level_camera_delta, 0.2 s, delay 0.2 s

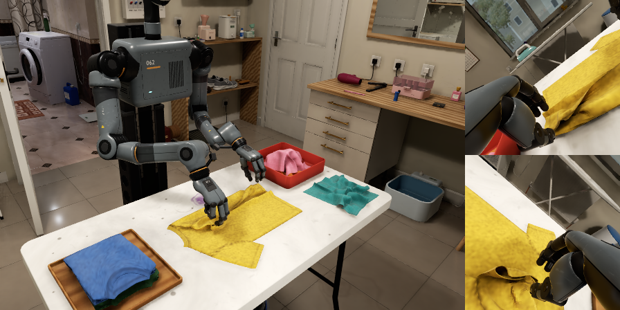R -33 668 934, -3 100 3, 69 4 -72, 30, tips 17 25 124, 26 71 125, 6 71 125, -13 40 66. L 111 681 1220, 26 92 -28, -64 38 67, 30, tips 17 -24 123, 26 -70 125, 6 -70 125, -13 -40 67. Base. Camera 735, 2 43 90, 100 -4 0

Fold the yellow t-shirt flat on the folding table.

R505516498510500510492t500505499i500497499m500497499r500500501 L502512499498500499496t500499500i500501500m500502500r500500499 B500500500
